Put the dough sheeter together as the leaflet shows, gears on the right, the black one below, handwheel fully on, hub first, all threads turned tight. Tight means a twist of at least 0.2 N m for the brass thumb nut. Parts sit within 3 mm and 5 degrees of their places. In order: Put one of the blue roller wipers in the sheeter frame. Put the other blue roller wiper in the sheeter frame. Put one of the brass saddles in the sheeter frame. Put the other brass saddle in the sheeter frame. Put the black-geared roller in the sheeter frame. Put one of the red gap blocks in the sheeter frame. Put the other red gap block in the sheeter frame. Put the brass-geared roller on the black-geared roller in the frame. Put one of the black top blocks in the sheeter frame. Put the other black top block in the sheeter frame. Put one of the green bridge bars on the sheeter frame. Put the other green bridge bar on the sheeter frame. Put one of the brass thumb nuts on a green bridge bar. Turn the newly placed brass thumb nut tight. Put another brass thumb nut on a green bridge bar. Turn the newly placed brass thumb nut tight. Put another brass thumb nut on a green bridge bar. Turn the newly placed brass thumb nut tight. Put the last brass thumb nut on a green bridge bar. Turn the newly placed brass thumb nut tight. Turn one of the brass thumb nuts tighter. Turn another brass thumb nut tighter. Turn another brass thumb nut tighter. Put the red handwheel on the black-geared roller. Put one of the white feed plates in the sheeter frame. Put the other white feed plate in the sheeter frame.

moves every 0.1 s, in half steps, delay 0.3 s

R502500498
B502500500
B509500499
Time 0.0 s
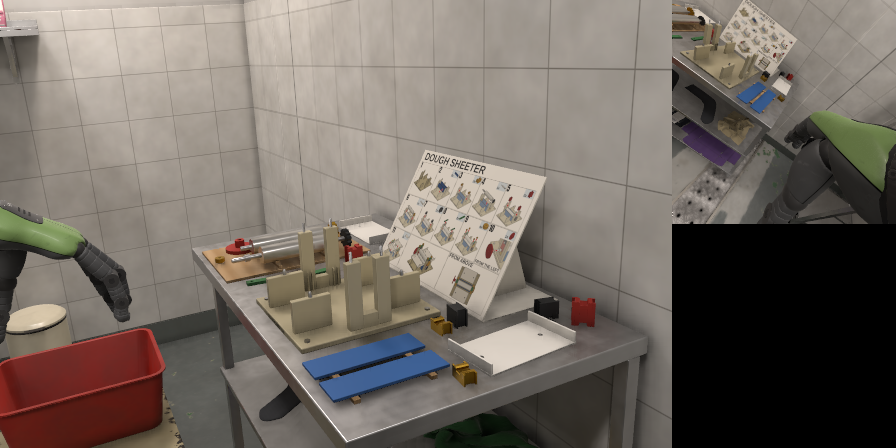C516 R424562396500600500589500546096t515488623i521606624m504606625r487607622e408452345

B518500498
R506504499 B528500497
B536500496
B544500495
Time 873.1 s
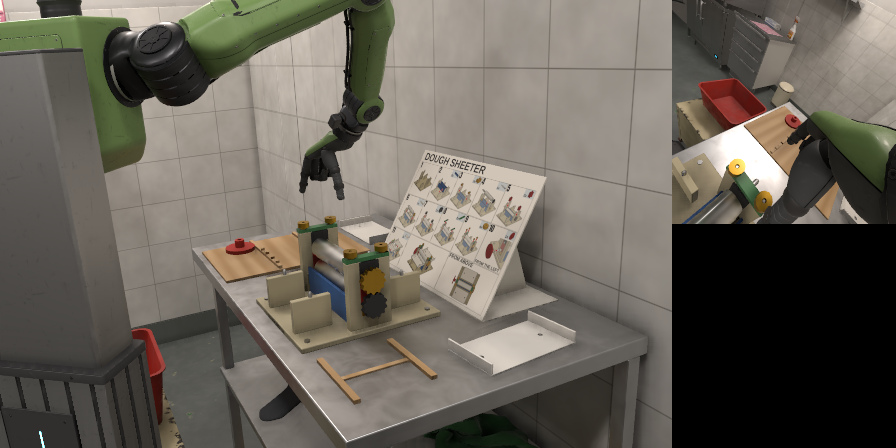C516 R488575576492599493427499569072t515488623i516605624m506544574r490540566e513472518

hold
hold
hold
hold
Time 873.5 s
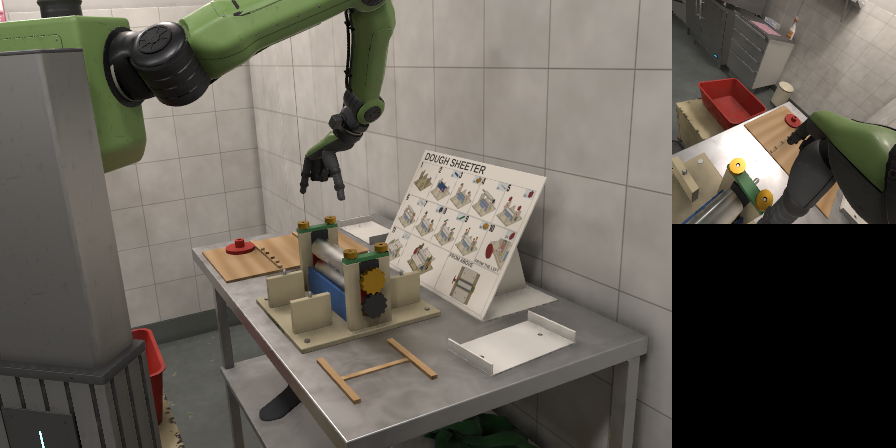C516 R488575576492599493428499569072t515488623i516605624m506544574r490540566e513472518

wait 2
R501502496t500502501i500499500
R508518490505498495500t500515502i500491502
R514534487510496490500t500517501i500488501
R515534485510496490500i500485501
R514526487509498492500t499510500i499488500
R506514491t499514500i499488500
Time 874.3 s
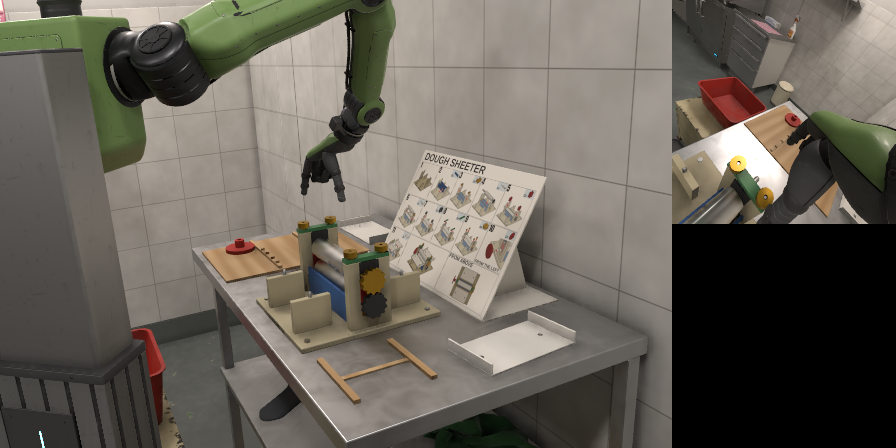C516 R489577575494600494427499569066t515492624i516602625m506544574r490540566e514473518

Rt500514500i500489500
Rt500511500i500489500
R500498498t501502500i501495500
Rt502516497i502483497m500500497r500500498
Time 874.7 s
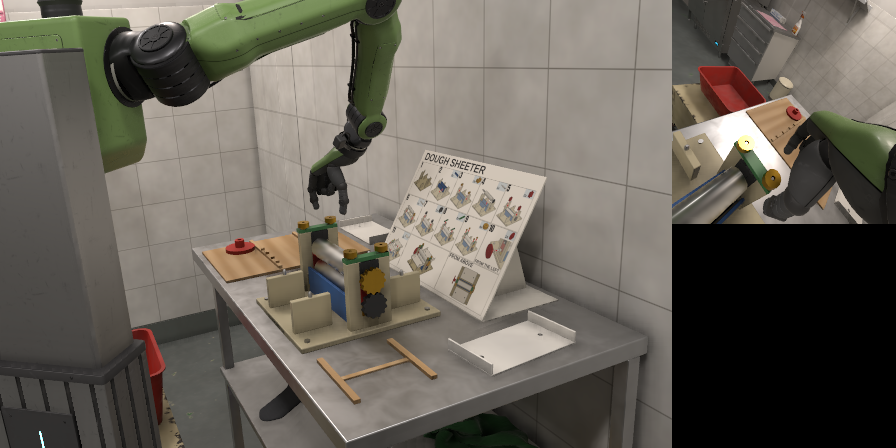C516 R492583573500600500426500567035t514513624i515583626m506544574r490540566e516477515

Rt500502500i500497500m499500500r500500501
Rt501511498i501487498m500500499r500500499
R501498496t499494501i499505501m500500501r500500501
Rm500500501
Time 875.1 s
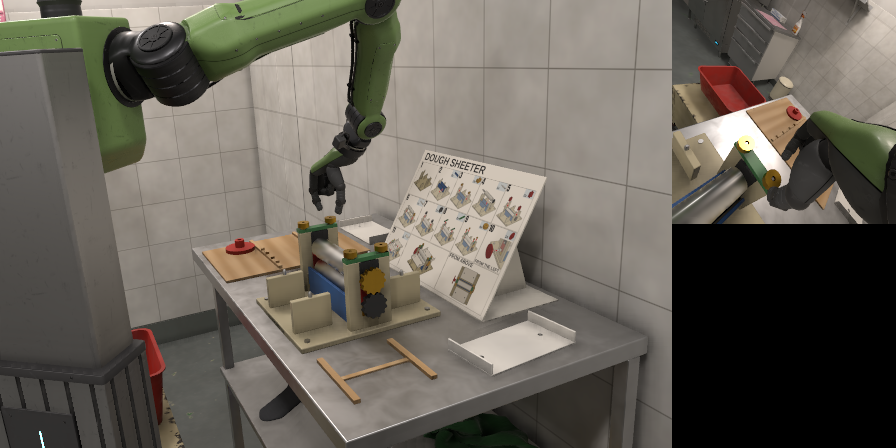C516 R492583574500600500426500567021t516522624i516572625m507544574r490540565e515477515

hold
Ri499503500
hold
R499504496
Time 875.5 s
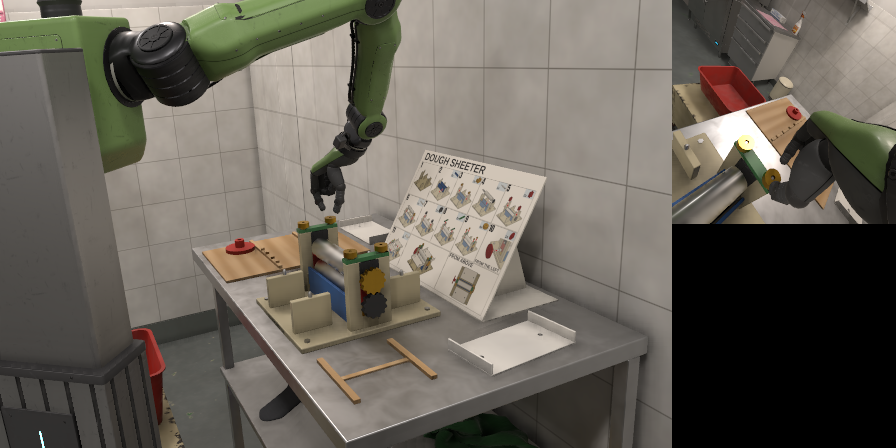C516 R492583574500600500426500567017t515524624i516569625m506543574r490540566e516477515

R499516496e500516502
R499528496e500528502
R500530498e500530502
R500518498e498520502
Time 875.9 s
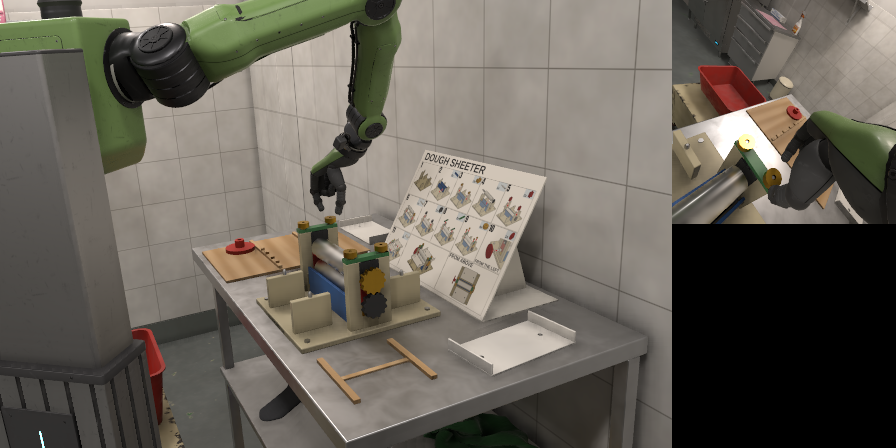C516 R492584574500600500426500567021t515522624i515572625m506543574r490540566e516478515

hold
R499498496
hold
hold
